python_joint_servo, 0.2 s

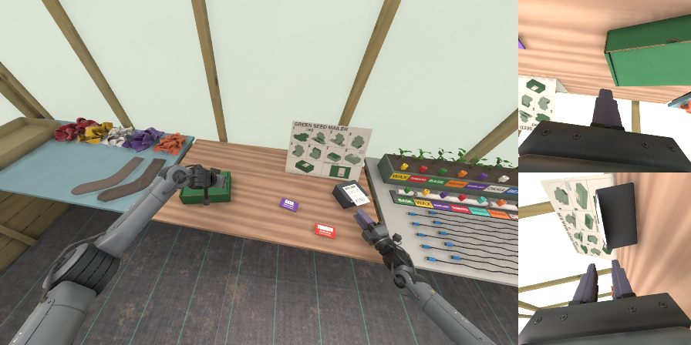R joints 30 49 -63 60 25 21 -22, 665 -417 89, 94 32 -10, -10 -3 -99, 26. L joints 60 28 -53 63 -49 -32 75, 754 200 178, 61 -18 -77, 28 96 0, 0. Torso joints 449. Base. Camera 239 4 801, 68 4 -74, 6 -100 0
right.servo_j([0.516, 0.860, -1.099, 1.041, 0.444, 0.363, -0.375])
right.gripper.move(0.026)
left.servo_j([1.052, 0.489, -0.929, 1.091, -0.855, -0.552, 1.312])
left.gripper.move(0.000)
torso.move(0.449)
base.move(0.000, 0.000, 0.000)

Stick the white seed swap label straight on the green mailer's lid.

right.servo_j([0.516, 0.858, -1.100, 1.042, 0.444, 0.361, -0.376])
left.servo_j([1.053, 0.491, -0.929, 1.089, -0.856, -0.551, 1.311])
base.move(-0.004, -0.045, 0.018)
